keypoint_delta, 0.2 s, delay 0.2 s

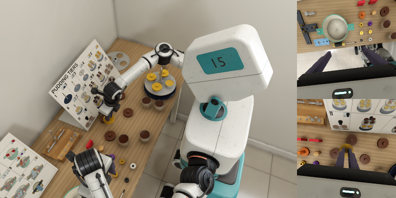R -201 1034 653, -20 97 10, 46 0 89, 14. L -157 862 240, 0 100 0, 38 0 92, 128. Base. Camera 1123, 0 80 60, 100 -1 0

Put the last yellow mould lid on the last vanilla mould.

R585486538510500517501500491 L500500500500500500500500500 B500500500
